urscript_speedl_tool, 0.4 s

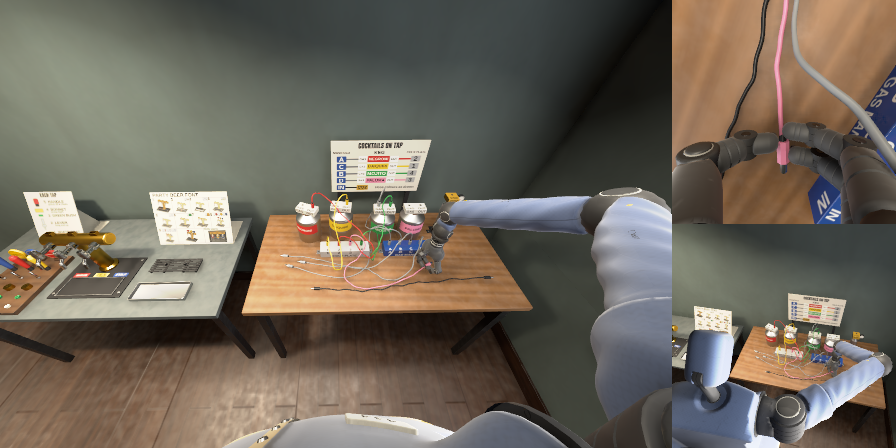R 444 938 656, 0 100 1, -41 -1 91, 7, tips 0 -18 158, 15 7 160, -15 16 160. Base. Camera 970, 0 70 72, 100 0 0

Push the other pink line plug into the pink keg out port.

speedl(in_tool([-0.008, -0.081, -0.050, -0.03, 0.00, 0.02]), a=5)
rq_move(255)
set_thumb([0.000, 0.000, 0.000])
set_index([0.000, 0.000, 0.000])
set_middle([0.000, 0.000, 0.000])
set_base([0.000, 0.000, -0.002])
